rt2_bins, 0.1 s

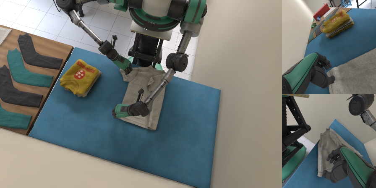R 330 -104 53, 0 0 -100, 5 100 0, 32, tips 15 23 124, 21 70 125, 4 70 125, -13 71 122, -28 72 109. L 617 -35 50, 0 -1 -100, -9 100 -1, 28, tips 15 -25 124, 21 -68 125, 4 -68 125, -13 -68 121, -28 -71 109. Base. Camera 854 52 1031, -36 0 -93, -25 96 9

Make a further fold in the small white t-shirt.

0 128 128 127 128 128 128 171 128 128 128 128 128 128 128 128 128 128 128 128 128 128 128 128 128 127 128 128 128 181 128 128 128 128 128 128 128 128 128 128 128 128 128 128 128 128 128 128
